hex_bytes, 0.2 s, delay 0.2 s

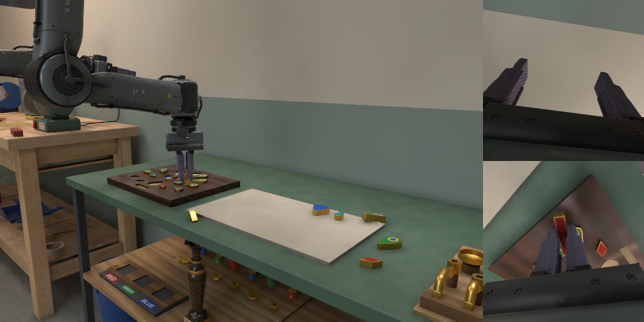R -151 256 978, 1 100 -1, -96 0 -29, 13. L -419 -16 1362, 69 17 71, -71 -4 70, 94. Base. Camera 323, 0 21 98, 100 -1 0

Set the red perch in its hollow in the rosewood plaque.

63C97F8238008025D2FFF800800800800800800000800800800
